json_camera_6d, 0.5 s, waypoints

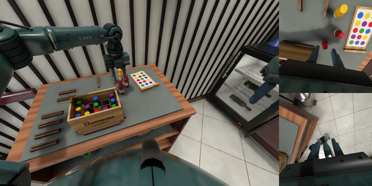R 361 27 302, 0 70 71, 86 36 -36, 40. L -105 -85 557, 0 71 71, 94 -24 24, 40. Base. Head 5 45. Camera 468, 0 -71 -71
{"right": {"position": [0.361, 0.027, 0.302], "rotation": [0.503, -0.615, 0.607, 0.864, 0.355, -0.356], "gripper": 0.040}, "left": {"position": [-0.105, -0.085, 0.557], "rotation": [-0.338, -0.665, 0.665, 0.941, -0.241, 0.238], "gripper": 0.040}, "base": [0.000, 0.000, 0.000], "head": [0.087, 0.786]}

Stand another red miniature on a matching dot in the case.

{"right": {"position": [0.361, 0.027, 0.302], "rotation": [0.503, -0.615, 0.607, 0.864, 0.355, -0.356], "gripper": 0.040}, "left": {"position": [-0.106, -0.061, 0.580], "rotation": [-0.338, -0.666, 0.665, 0.941, -0.241, 0.238], "gripper": 0.029}, "base": [0.000, 0.000, 0.000], "head": [0.085, 0.786]}
